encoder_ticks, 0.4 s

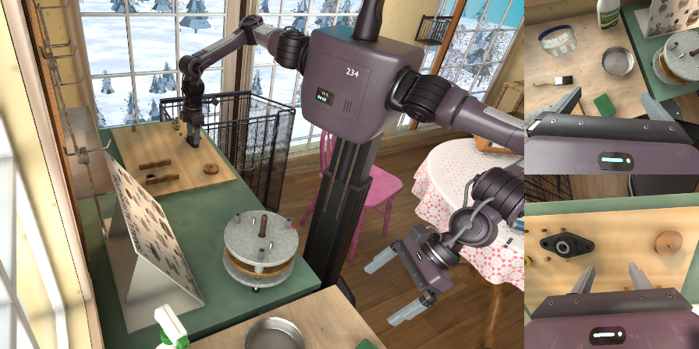R joints 96 115 -118 109 -69 -9 99, 226 -530 94, 0 0 -100, 30 96 0, 62. L joints 132 93 -132 106 -59 13 67, 492 392 259, 44 -36 -83, -64 -77 0, 110. Torso joints 862. Base. Camera 1032 480 836, -64 -51 -57, -67 73 11
3136,3361,704,3284,1268,1943,3177,62,3548,3103,551,3250,1374,2193,2809,110,862,0,0,2048

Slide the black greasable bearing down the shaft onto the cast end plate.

3111,3429,720,3153,1292,1995,3070,62,3547,3101,550,3248,1376,2193,2810,110,862,0,0,2048
